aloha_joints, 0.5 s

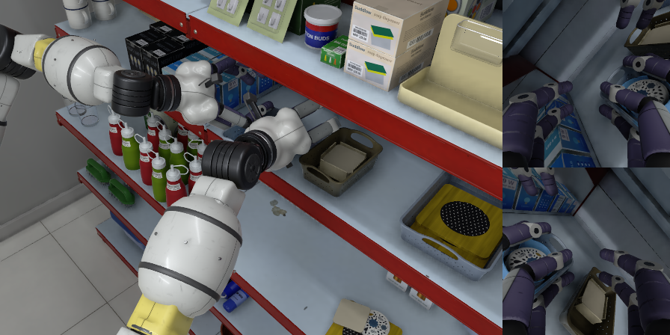R joints 117 10 -84 57 -87 41 -122, 1013 131 1326, 70 64 -32, 65 -37 67, 60, tips 29 -43 235, 29 42 234, -29 42 234, -29 -41 234. L joints 145 27 -117 91 -114 71 -54, 928 286 1328, 91 26 -32, -2 -74 -67, 60, tips 29 43 235, 29 -43 235, -29 -43 234, -29 44 235. Torso joints 407. Camera 651 -707 1992, 19 72 -67, 97 -26 0
[2.529, 0.472, -2.044, 1.589, -1.986, 1.246, -0.947, 0.30, 0.029, 0.043, 0.235, 0.029, -0.043, 0.235, -0.029, -0.043, 0.234, -0.029, 0.044, 0.235, 2.043, 0.167, -1.462, 0.991, -1.511, 0.723, -2.128, 0.30, 0.029, -0.043, 0.235, 0.029, 0.042, 0.234, -0.029, 0.042, 0.234, -0.029, -0.041, 0.234, 0.407]

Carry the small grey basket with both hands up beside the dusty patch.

[2.453, 0.464, -2.063, 1.461, -2.040, 1.154, -0.977, 0.30, 0.029, 0.043, 0.234, 0.029, -0.042, 0.234, -0.029, -0.043, 0.234, -0.029, 0.048, 0.235, 2.001, -0.030, -1.409, 0.645, -1.459, 0.705, -2.309, 0.29, 0.029, -0.042, 0.234, 0.029, 0.043, 0.234, -0.029, 0.043, 0.234, -0.029, -0.050, 0.235, 0.408]
